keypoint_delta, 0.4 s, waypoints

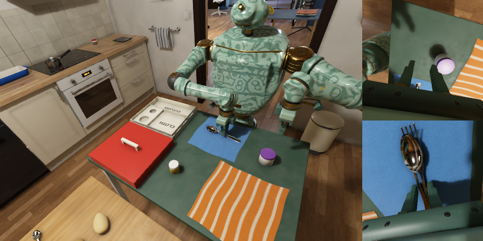R 160 656 665, 0 100 -1, 58 1 82, 22. L 369 549 548, 0 100 0, -54 0 -84, 35. Base. Camera 681, -6 64 77, 100 10 0

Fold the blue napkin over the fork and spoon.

R495478509499500498504499506 L493489512 B500500500
